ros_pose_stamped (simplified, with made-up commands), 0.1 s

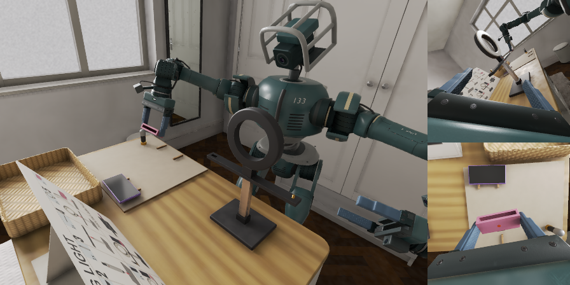R 456 -348 976, 30 -7 -95, -6 -100 6, 81. L 483 300 966, 9 -98 16, -59 -18 -79, 110. Base. Camera 1015 248 1334, -76 -46 -45, -54 84 4
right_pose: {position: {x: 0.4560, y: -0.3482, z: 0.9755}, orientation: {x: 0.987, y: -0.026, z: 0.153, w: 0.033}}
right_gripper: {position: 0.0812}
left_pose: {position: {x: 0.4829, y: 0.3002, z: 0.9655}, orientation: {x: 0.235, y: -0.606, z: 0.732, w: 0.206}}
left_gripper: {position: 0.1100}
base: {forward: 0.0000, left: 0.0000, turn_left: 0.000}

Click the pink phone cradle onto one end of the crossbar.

right_pose: {position: {x: 0.4571, y: -0.2926, z: 0.9952}, orientation: {x: 0.968, y: -0.041, z: 0.246, w: 0.040}}
right_gripper: {position: 0.0685}
left_pose: {position: {x: 0.4828, y: 0.3003, z: 0.9653}, orientation: {x: 0.235, y: -0.606, z: 0.732, w: 0.206}}
base: {forward: 0.0002, left: -0.0001, turn_left: 0.000}
